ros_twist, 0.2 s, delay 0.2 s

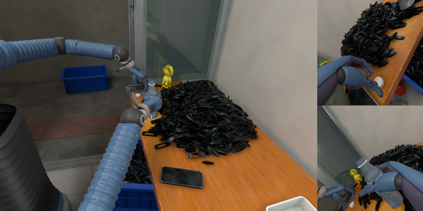R 758 76 164, -3 98 -19, 100 3 1, 21, tips 15 22 147, 22 63 141, 6 54 142, -11 63 137. L 757 341 39, -3 1 -100, -94 34 4, 49, tips 15 -9 144, 23 -73 142, 6 -73 142, -9 -32 71. Camera 595 -706 617, 23 81 -54, 97 -24 5

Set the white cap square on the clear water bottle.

right_twist: {linear: {x: 0.000, y: 0.000, z: 0.000}, angular: {x: 0.00, y: 0.00, z: 0.00}}
right_gripper: {position: 0.007}
right_thumb: {thumb_x: 0.000, thumb_y: 0.000, thumb_z: 0.000}
right_index: {index_x: 0.000, index_y: 0.006, index_z: 0.007}
right_middle: {middle_x: 0.000, middle_y: 0.000, middle_z: 0.000}
right_ring: {ring_x: 0.000, ring_y: 0.000, ring_z: 0.000}
left_twist: {linear: {x: 0.003, y: 0.000, z: -0.024}, angular: {x: 0.00, y: 0.00, z: 0.00}}
left_gripper: {position: 0.049}
left_thumb: {thumb_x: 0.000, thumb_y: 0.000, thumb_z: 0.000}
left_index: {index_x: 0.000, index_y: 0.000, index_z: 0.000}
left_middle: {middle_x: 0.000, middle_y: 0.000, middle_z: 0.000}
left_ring: {ring_x: 0.000, ring_y: 0.000, ring_z: 0.000}
